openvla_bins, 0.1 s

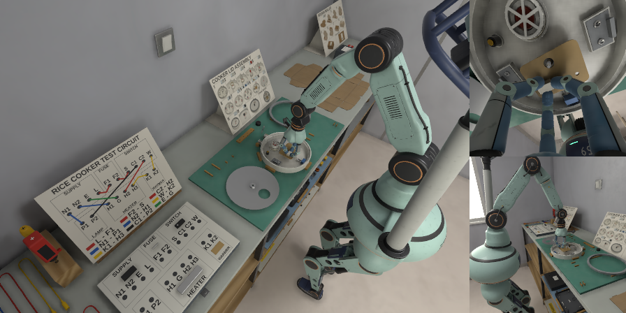R 257 -22 1253, -6 68 73, 99 12 -3, 13, tips 0 -15 146, 12 7 146, -13 7 146. Base. Camera 967, 4 -67 -74

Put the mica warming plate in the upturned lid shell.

128 129 129 129 128 128 0 128 128 128 129 128 129 128 127 128 128 128 128
